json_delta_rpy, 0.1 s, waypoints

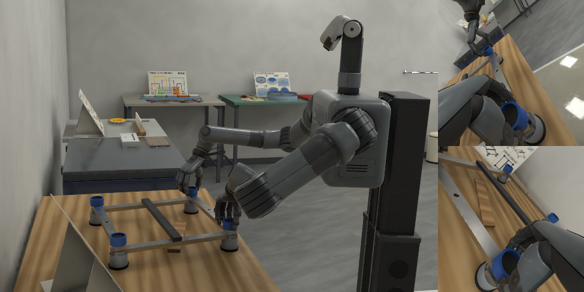R 533 -483 98, 0 0 -100, 68 74 0, 46, tips 16 15 124, 26 77 125, 6 77 125, -15 71 121. L 374 -138 94, 0 1 -100, -40 92 0, 45, tips 17 -16 123, 26 -77 124, 6 -78 124, -15 -71 121. Base. Camera 403 1437 712, 1 -98 -22, -100 -2 3

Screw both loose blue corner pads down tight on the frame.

{"right": {"position": {"x": 0.6, "y": 0.6, "z": -1.5}, "rotation": {"roll": 0.3, "pitch": -0.4, "yaw": -31.2}, "grip": 0.31, "thumb": {"thumb_x": 2.0, "thumb_y": 9.0, "thumb_z": -1.0}, "index": {"index_x": 0.1, "index_y": -4.2, "index_z": -1.0}, "middle": {"middle_x": 0.0, "middle_y": -3.5, "middle_z": -1.0}, "ring": {"ring_x": -0.3, "ring_y": 0.5, "ring_z": 0.0}}, "left": {"position": {"x": 1.1, "y": 0.2, "z": -0.9}, "rotation": {"roll": -0.2, "pitch": 0.5, "yaw": -29.9}, "grip": 0.31, "thumb": {"thumb_x": 0.8, "thumb_y": -9.9, "thumb_z": -0.9}, "index": {"index_x": -0.9, "index_y": 6.0, "index_z": -0.7}, "middle": {"middle_x": 0.0, "middle_y": 4.0, "middle_z": -0.6}, "ring": {"ring_x": -0.3, "ring_y": 0.1, "ring_z": 0.0}}}
